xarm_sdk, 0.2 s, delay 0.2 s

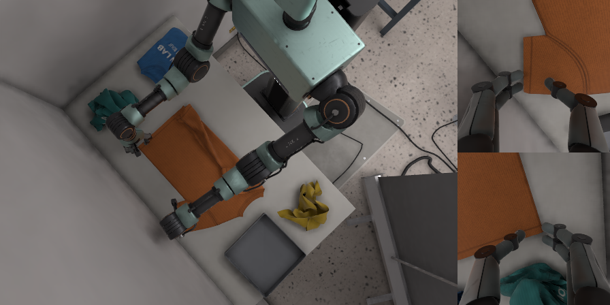R 621 -130 41, 7 13 -99, 98 -18 4, 26, tips 0 -23 146, 12 21 147, -12 21 147. L 660 207 48, 3 1 -100, -89 45 -2, 34, tips 0 26 145, 12 -25 146, -12 -25 147. Base. Camera 443 212 1322, -7 -8 -99, -79 61 0
right.set_servo_cartesian([620.6, -130.2, 41.4, 177.4, -8.2, 80.2])
right.set_gripper_position(177)
right.move_thumb(0.0, -22.5, 145.7)
right.move_index(11.5, 20.8, 146.7)
right.move_middle(-11.5, 20.9, 146.9)
left.set_servo_cartesian([660.2, 206.7, 48.2, -178.7, 1.1, -117.0])
left.set_gripper_position(229)
left.move_thumb(0.0, 26.2, 145.1)
left.move_index(11.5, -24.7, 146.3)
left.move_middle(-11.5, -25.0, 146.8)
base.move(0.0, 0.0, 0.0)

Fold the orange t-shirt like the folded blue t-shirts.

right.set_servo_cartesian([622.5, -127.4, 33.9, 177.2, -8.1, 82.4])
right.move_thumb(0.0, -23.1, 145.9)
right.move_index(11.5, 20.5, 146.8)
right.move_middle(-11.5, 20.8, 146.9)
left.set_servo_cartesian([662.5, 206.5, 38.5, -178.7, 1.1, -117.0])
left.move_thumb(0.0, 26.3, 145.0)
left.move_index(11.5, -25.0, 146.4)
left.move_middle(-11.5, -24.9, 146.8)
base.move(0.1, 0.1, 0.0)
